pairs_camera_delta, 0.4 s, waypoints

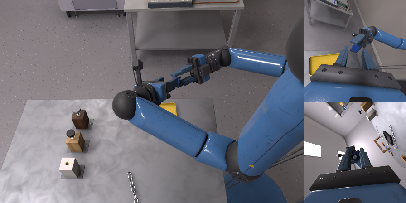R 85 -76 920, -83 42 -36, 28 88 37, 29. L 51 -62 867, 52 -32 79, 84 6 -53, 42. Base. Camera 896, -4 -60 -80

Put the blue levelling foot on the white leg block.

R: position x=+2 y=-6 z=-6 rotation rx=-6.1 ry=-0.2 rz=+2.0 grip=-3 | L: position x=+6 y=+4 z=-3 rotation rx=-0.7 ry=+3.2 rz=-6.5 | base forward=+0 left=+0 turn_left=-0.1
